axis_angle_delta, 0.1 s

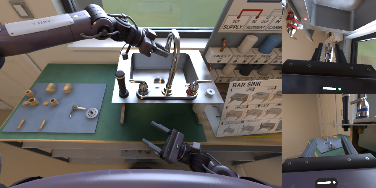R 289 -34 184, 46 86 19, 88 -47 0, 66. L 583 -99 341, 13 -84 -52, 99 15 -1, 31. Base. Head 0 53. Camera 128 -1 646, 60 0 -80, 0 -100 0

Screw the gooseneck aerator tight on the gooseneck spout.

right position: 0.0 0.0 0.0; rotation: -0.93 0.36 0.06 0.1
left position: 0.2 -0.3 0.5; rotation: 0.00 0.01 -1.00 7.5
base: 0.0 0.0 0.0
